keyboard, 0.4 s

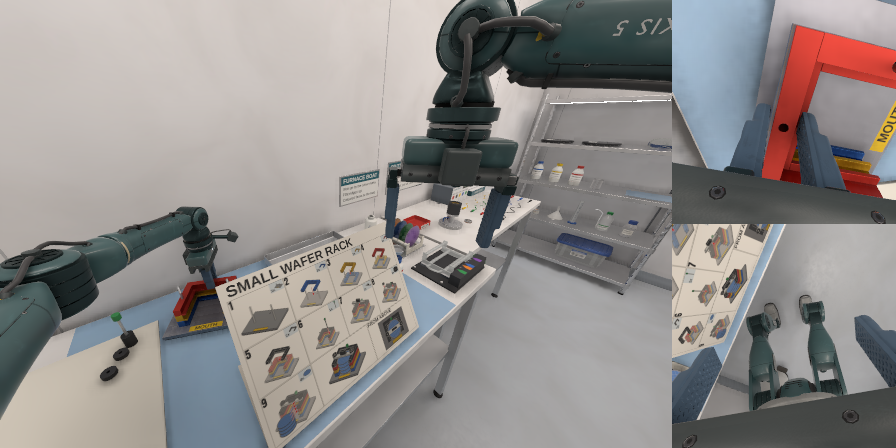R 136 144 271, 0 100 0, 98 0 -21, 110. L -375 450 534, 1 100 0, 25 0 -97, 24. Base. Camera 520, 0 44 90, 100 0 0

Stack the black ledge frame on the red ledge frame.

L> z14
